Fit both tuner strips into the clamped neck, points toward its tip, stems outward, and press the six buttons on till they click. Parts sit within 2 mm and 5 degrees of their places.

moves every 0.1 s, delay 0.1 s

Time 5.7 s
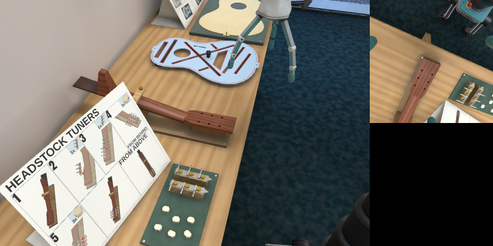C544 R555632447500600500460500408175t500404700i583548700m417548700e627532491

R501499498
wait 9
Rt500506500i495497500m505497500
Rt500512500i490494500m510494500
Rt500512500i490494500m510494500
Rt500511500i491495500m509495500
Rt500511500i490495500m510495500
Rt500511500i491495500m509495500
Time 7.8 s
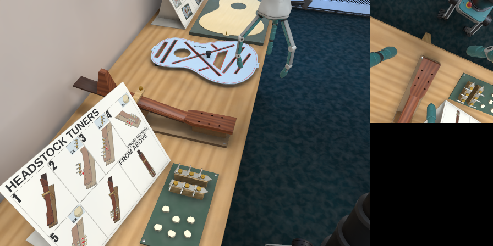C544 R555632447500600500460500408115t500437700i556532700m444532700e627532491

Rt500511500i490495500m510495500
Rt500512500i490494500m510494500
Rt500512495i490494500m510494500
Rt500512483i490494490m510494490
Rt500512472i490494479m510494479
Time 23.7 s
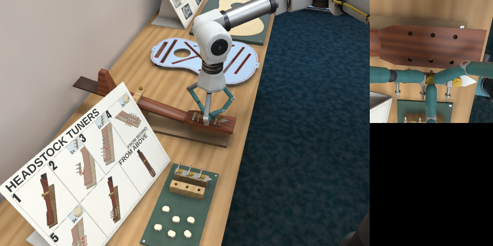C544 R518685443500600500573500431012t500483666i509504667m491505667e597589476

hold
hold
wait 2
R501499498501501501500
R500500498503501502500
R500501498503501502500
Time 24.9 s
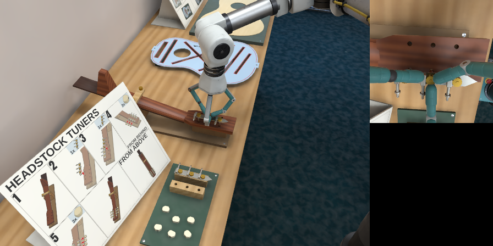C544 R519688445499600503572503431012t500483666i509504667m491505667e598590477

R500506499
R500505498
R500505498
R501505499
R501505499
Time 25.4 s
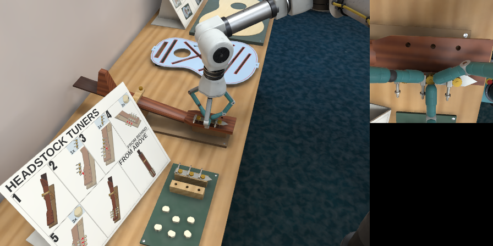C544 R519690445499600503572503431012t500483666i509504667m491505667e598591476

R501505499t500508495i491493495m510494494
R501506499
R500506498
R500505499
hold
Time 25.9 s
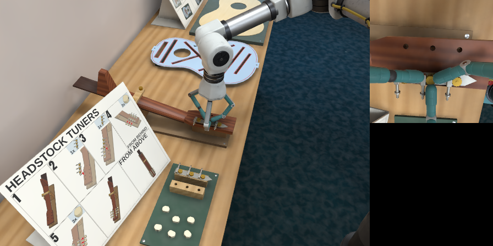C544 R519693445499600503572503431012t500483665i509504667m491505667e597593476

hold
Rt500506497i493495497m507496496
R500500499t500502499i497498499m503498499
Rt500499500i500500501m499500500
Rt500498500i501501500m499501500
Rt500498500i502501500m498501500
Rt500497500i503502500m497502500
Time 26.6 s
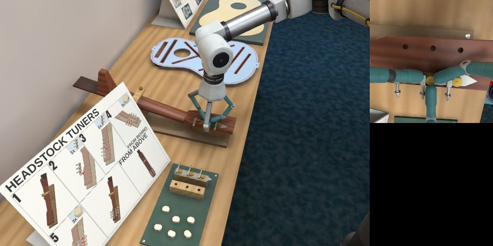C544 R519694445499600503572503431014t500481665i509505667m491505667e597593476

Rt500493500i507504500m494504500
R501498498t500492501i509506500m491506500
Rt500495502i507505501
Rt500500502i504503501
Rt500503501
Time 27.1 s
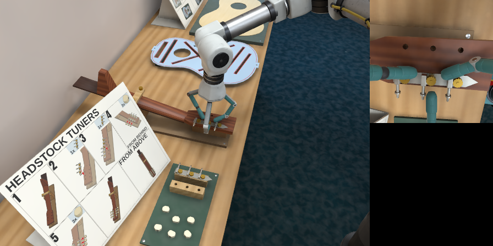C544 R519694445499600503572503431035t500473667i519510667m481511667e597593476

Rt500504500
R500496498i501502500
R500488496t500501500
R498479490501498500500
R492477474500490500500i500500501
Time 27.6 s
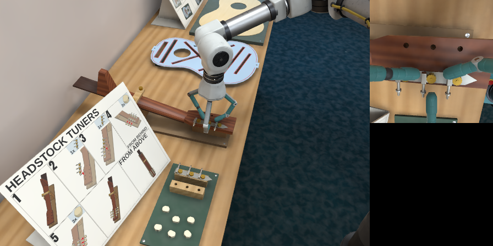C544 R518692445499600503572503431034t500477667i520512667m480512667e597593476

R486481457500479500500i500499500
R481488444499468499500e464496488
R479494438499460499500
R479498435499456498500
R480502434499455498500
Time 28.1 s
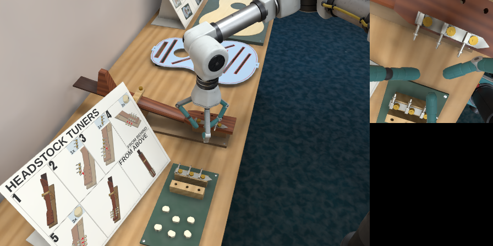C544 R512687427498600502592502461034t500477667i521512667m480512667e587590473

R480507436499457499500
R481511441499462499500
R485516453499474500500
R490519466500486500500
R495515481
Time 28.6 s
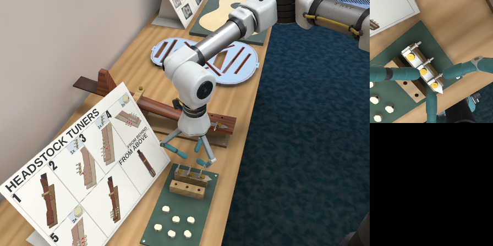C544 R504691404500600500599500512034t500477667i521512667m480512667e568594462

hold
hold
R501500498
hold
hold
R501511498e500502500
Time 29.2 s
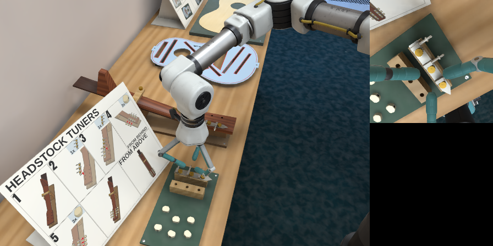C544 R503694401500600500599500514034t500477667i521512667m480512667e564596460

R501522498499500500500
R501528498
R501526498
R501517498
hold
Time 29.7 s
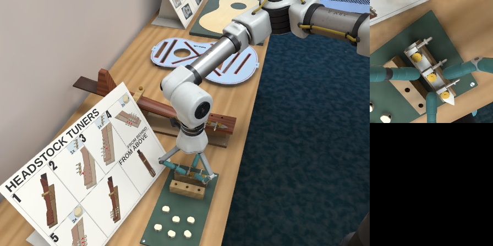C544 R503703400500600499599500515034t500477667i521512667m480512667e563599459

hold
R500500499
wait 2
Rt500505500i496498500m504498500
hold
Rt500505500i496498500m504498500
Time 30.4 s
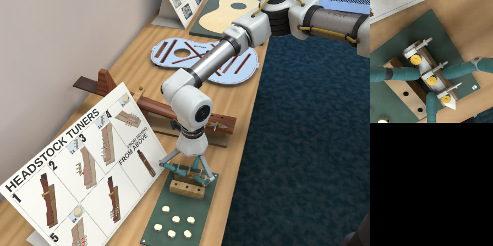C544 R503704400500600499599500514032t500478667i520511667m481511667e563601458

Rt500499500i496498500m504497500
Rt500499500i496498500
Ri496498500m504497500
Ri496497500m504498500
Ri496497500m504498500
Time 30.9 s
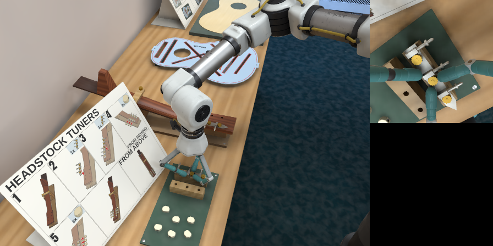C544 R503704400500600499599500514020t500480667i513508667m487507667e563600458

Ri496497500m504498500
Ri501500500m504498501
Rt500503499i497499498m502499499
Rt500506497i493497496m505497496
Rt500508496i491495495m506496495
Rt500506497
R501495499m507496496
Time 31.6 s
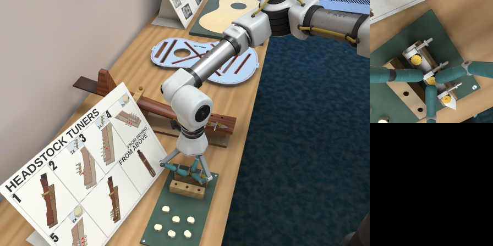C544 R503704400500600499599500514014t500482666i510506667m491505667e563600458

R501488499
R500476499t500504498m507497496
R501463500i493497496
R504454508
R509449522i492496496
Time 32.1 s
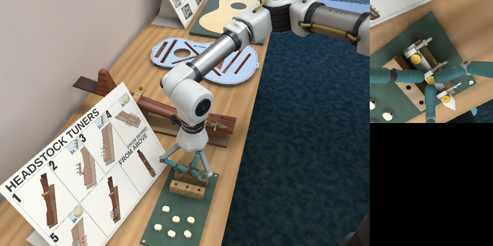C544 R503698401500600499599500514012t500483666i510505667m491504667e564598459

R514454540t500506497i491496495m509496495
R520464556t500507496i490495494m510496494
R524476567i489495494m510495494e554485530
R526486573
R526493575
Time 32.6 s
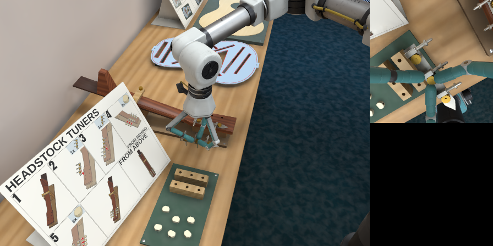C544 R509682417500600499599500514012t500484665i510505667m491504667e579589469

R526497574
R525499569
R522501561
R517507548
R511515531
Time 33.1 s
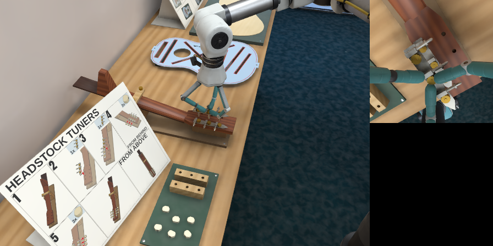C544 R519681447500600499599500514012t500484665i510505667m491504667e600588477

R506516516
R503511506
R501504501501500500500
hold
hold
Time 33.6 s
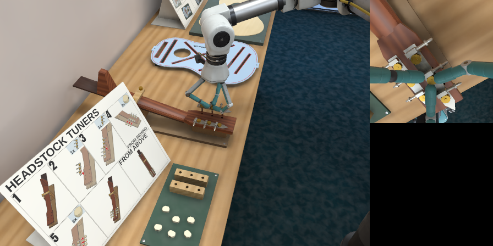C544 R522686455500600499599500514012t500484665i510505667m491504667e605590478

hold
R501500499500499501500
R500501499e504497501
R500503499
R500503498
R500504498500500501500
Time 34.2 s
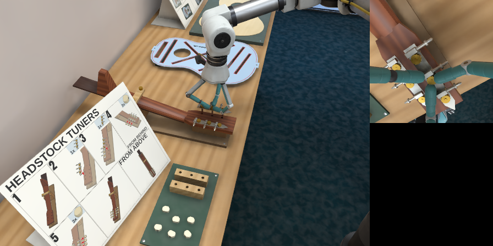C544 R522687455499600500599501515012t500484665i510505667m491504667e605589478

R501505498
R501506499
R501506499
R500506499
R500505498
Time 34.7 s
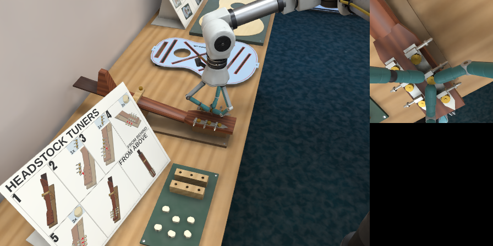C544 R522689455499600499599501515012t500484665i510505667m491504667e605590478

R500505498
R501505498
R501505499
R501505499
R500505499
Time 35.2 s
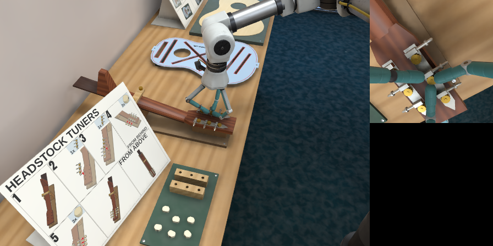C544 R522692455499600499599501515012t500484665i510505667m491504667e604591478

R500505498
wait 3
Rt500504498i495497498m505497498
Rt500500501i499500500m501500500
Rt500499500i501500500m499500500
Rt500498500i502501500m498501500
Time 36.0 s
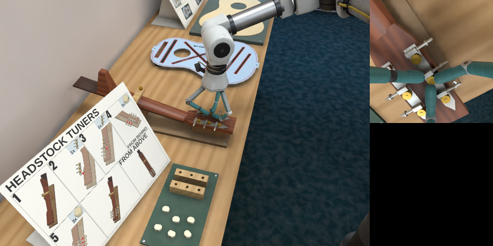C544 R521694455499600499599502515012t500484665i510505667m491504667e604592478

Rt500497500
Rt500496500i503502500m497502500
Rt500496500
Rt500497500
Rt500499501i503502500m497502500
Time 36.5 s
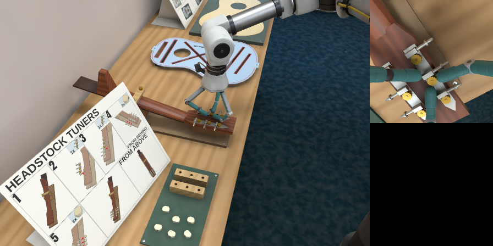C544 R521694455499600499599501515021t500479665i513507667m488506667e604592478

R500497499t500501501i504502500m495503500
R500489499t500502502
R500475499
R499463492500500499500t500501501
R496458481
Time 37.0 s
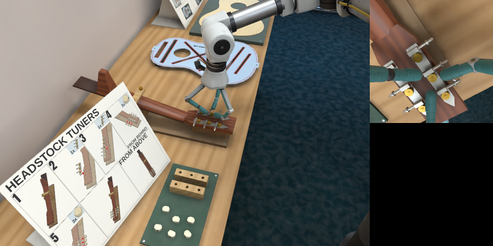C544 R521690455499600499599502515027t500480667i517509667m483509667e604591478

R493464477501500499500
R495477482
R498488490
hold
hold
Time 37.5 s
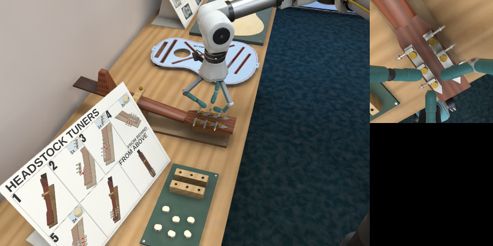C544 R520680449500600500599500515027t500480667i517509667m482509667e602587478

hold
Rt500500501i500501501m500501501
Rt500491511i507505511m493505511
Rt500467527i527516527m473516527
Rt500442529i550529530m450529530
Rt500443518i555531518m446532518
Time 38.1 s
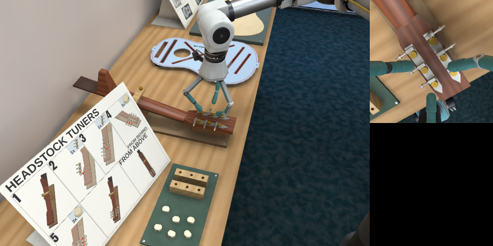C544 R520679449500600500599500515072t500456689i536521689m464521689e602587478

Ri536520505
Rt500482499i516509499m484509499
Rm496502500
Rt500496500i501501500
R500499497t500504500i497498500m504498500
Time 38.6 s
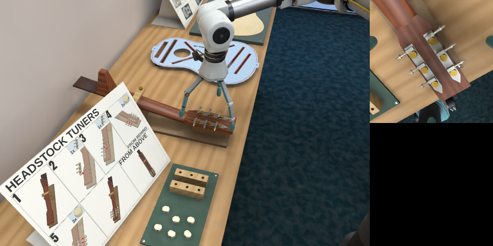C544 R520679449500600500599500515175t500404699i584548699m416548699e602587478

R496499486500501500500t500511500i492495500m509495500
R491500472500503500500t500512500i489494500m510494500
R486500457500507500500t500512500i490494500m510494500e471499492
R483500447500512500500t500513500i489494500m510494500
R482500442500516500500t500512500i490494500m510494500
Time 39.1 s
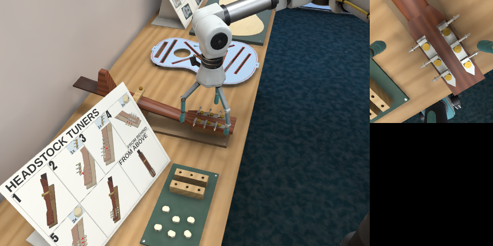C544 R516680440500600500599500511149t500420699i571541700m430541700e597588476

R482501441500518500500t500512500i490494500m510494500
R482501440500519500500t500512500i489494500m510494500
R482501440500519500500t500512500i489494500m510494500
R482500439500520500500t500512500i489494500m510494500e458502478
R481500440500520500500t500512500i489494500m510494500e456502474
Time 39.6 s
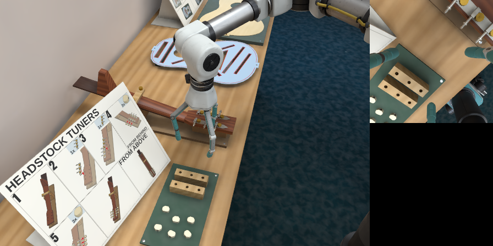C544 R508681417500600500599500485109t500440699i553531699m446531700e579588470

R481500440500520500500t500512500i489494500m510494500e457502472
R481501440500520500500t500512500i490494500m510494500
R482503440500520501500t500512500i490494500m510494500
R482504440500519501500t500512500i490494500m510494500
R482507441500519501500t500512500i490494500m511494500
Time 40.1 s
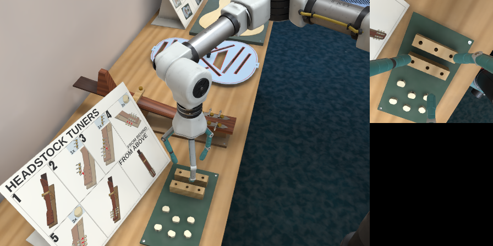C544 R500681393500600500591500458071t500460699i537521699m462522700e561589458

R482511441500519500500t500512500i490494500m511494500
R483518444500517500500t500512500i490494500m511494500
R485525450499515500500t500512500i490494500m511494500
R489530463499510501500t500505500i490494500m511494500
R494532478t500504500i496498500m505497500
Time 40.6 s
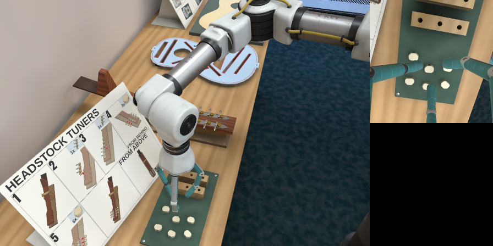C544 R493688371501600500578499438033t500480700i521512700m479512700e546595441

R498523490500502501500t500502500i496498500m504497500
Rt500505499i495497499m504497499
R500504498t500501500i498499500m502499500
Ri499500500
hold
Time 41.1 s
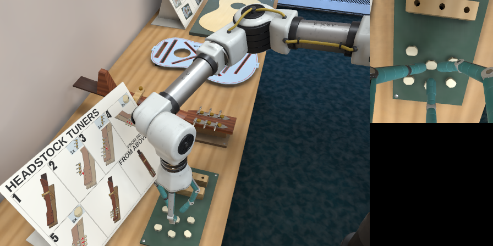C544 R492696367500600500576500435020t500484699i514508699m486508699e543600437

hold
R501509499
R501518499e500507498
R501523499
R500521499
R501514499
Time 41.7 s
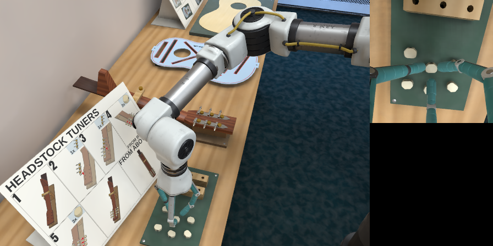C544 R492700367500600500576500435021t500483699i515509699m485508700e543602436

R501507499
hold
hold
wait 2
Rt500505500i496497500m504498500
hold
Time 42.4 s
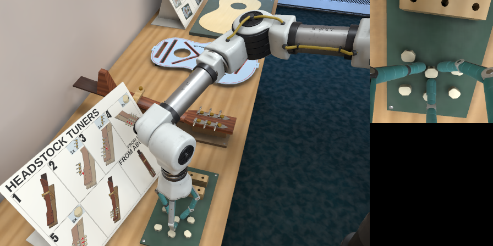C544 R492704367500600500576500435021t500483699i515509699m486508699e543604435

Rt500505500
Rt500502499i498499499m502498499
Rt500506498i492495497m508495497
Rt500511496i486492494m514492494
R500494499t500512496i485491494m516491494
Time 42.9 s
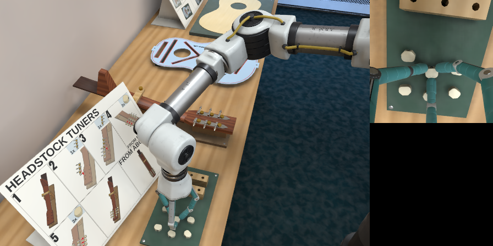C544 R492704367500600500576500435014t500487699i512507699m488507699e543604435

R500484499
R501470504
R503458514500501500500i485492494
R506456531500502500500
R508462549500503500500
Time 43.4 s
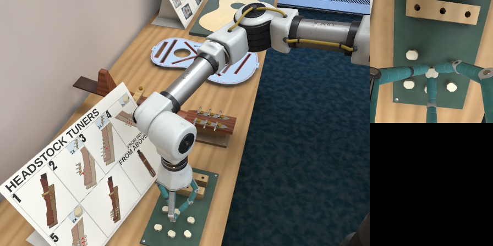C544 R492695370500600500576500435013t500488699i511506699m489507699e544600438

R511473563500504500500
R512483571500504500500
R512491575500504499500
R512495576500505499500
R512498575501505499500e544494535
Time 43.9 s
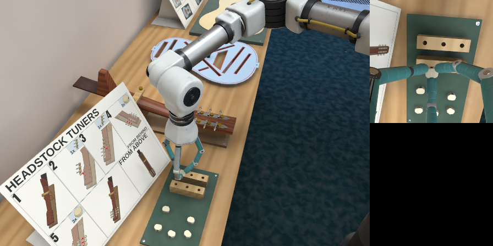C544 R496686397499600499572500431013t500488699i511506699m489507699e558593455

R513499575501504500500e543494531
R514500573501504500500
R514500570
R513500561
R512500549501501500500
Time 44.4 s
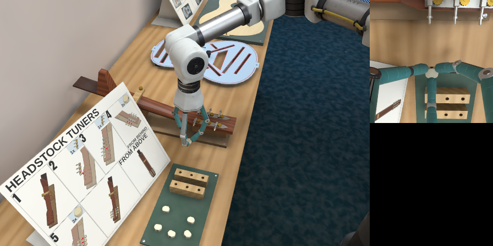C544 R502686427500600500568500427013t500488699i511506699m489507699e576591468

R510500533
R506500518
hold
hold
hold
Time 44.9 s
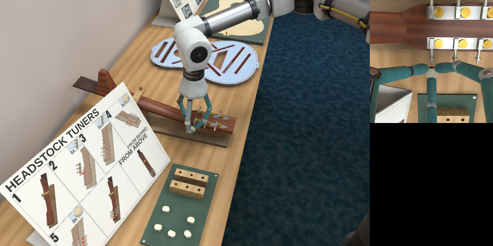C544 R504687438500600500568500427013t500488699i511506699m489507699e584591472

Ri485493494m515490494
R501498499500501500500
R501499499500502500500
R501499500500503500500
R501499502
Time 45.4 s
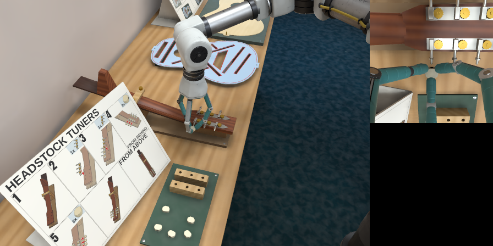C544 R505687439500600500567500426013t500488699i511507699m488507699e584591472

R502499504
R502499505
R503499506
R503498506
R503498505
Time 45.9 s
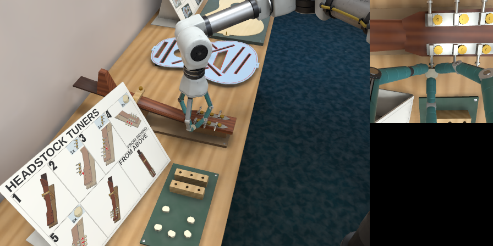C544 R505687441500600500566500425013t500488699i511507699m488506699e585591472

R502498503m516492494
hold
R501499501
hold
hold
hold
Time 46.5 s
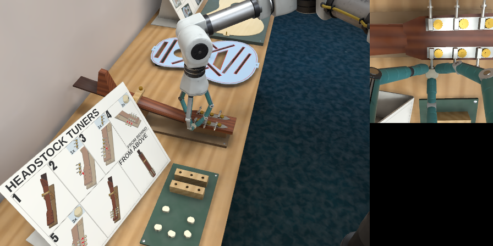C544 R505687442500600500566500425013t500489699i511507699m488507699e586591473

Rt500505498i493496497m508495497
R501499499t500499500i500500501m500500501
Ri501500500m499500500
R500497497t500498500i501501500m499501500
R498491490t500498500i502501499m499501499
R495485480
R489487462
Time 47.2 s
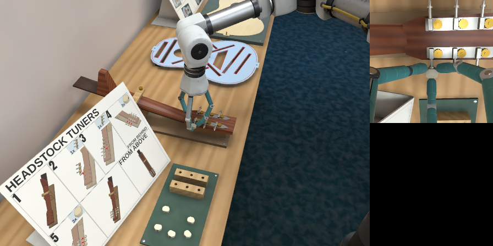C544 R505686442500600500566500425018t500486699i512508699m486509700e586591472

R484493445500499500500t500499500e466496484
R480501432500498500500t500498500i501500501e456500477
R478505426500497500500m500499500e452503472
R477506423500496500500e450507467
R478508422500496500500
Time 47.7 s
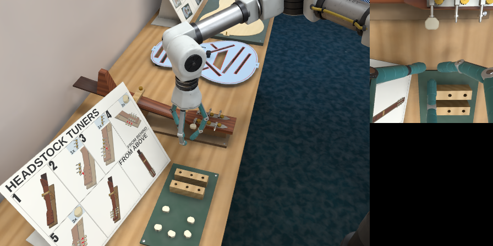C544 R499684421500600500567500426021t500484699i514509699m485509699e572590466

R478509422500496500500
R478511423500496500500
R479513426
R481516432499497501500i501500500
R485519447
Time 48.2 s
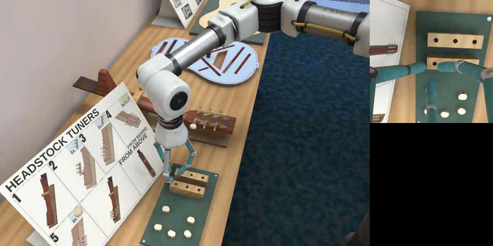C544 R489688390501600501571500430021t500483699i514509699m485508699e552594449

R490520463
R495515479
hold
hold
hold
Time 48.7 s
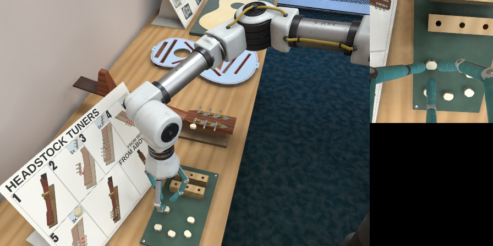C544 R484695376500600500572500431021t500483699i515509700m485508699e544599438

hold
R501509499
R501519499
R501524499501499500500
R500522498
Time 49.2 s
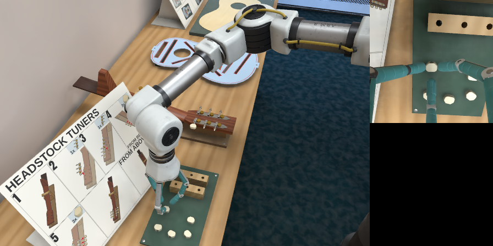C544 R485699376500600500572500431021t500483699i515509700m485508699e544601438

R500514498
R501508499500500500500
hold
hold
Rt500502500i498499500m502499500
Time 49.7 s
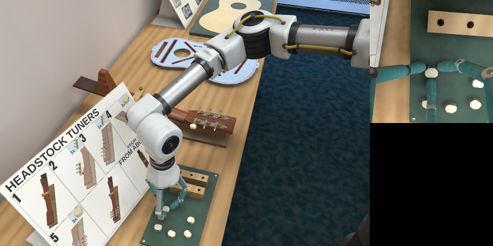C544 R485704375500600500573500431021t500483699i515509699m485508699e544604436

Rt500504500i496498500m504498500
hold
Rt500504500i496498500m504498500
Rt500501499i498499499m502499499
Rt500505498i492495497m508496497
Rt500510496i486492494m514492494
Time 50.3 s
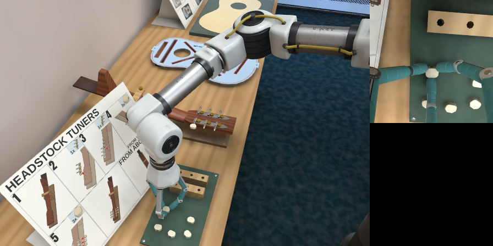C544 R485704375500600500573500431016t500487699i513508699m487507699e544604436

Rt500511496i485491494m515491494
R500497499
R501487499
R502474501
R507460511i486492495
